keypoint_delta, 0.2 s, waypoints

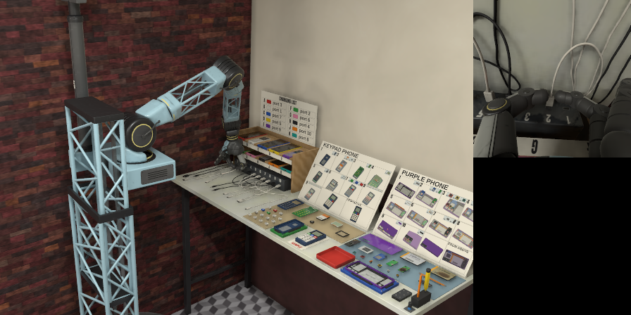R 11 1036 2681, 12 98 14, -70 -2 71, 10, tips 0 -18 158, 30 123 159, 0 15 160, -30 122 159. Camera 1063, 0 34 94, 100 -1 0

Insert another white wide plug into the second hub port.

R500500500494500507507501493t500503498i500495504m500495497r500496503
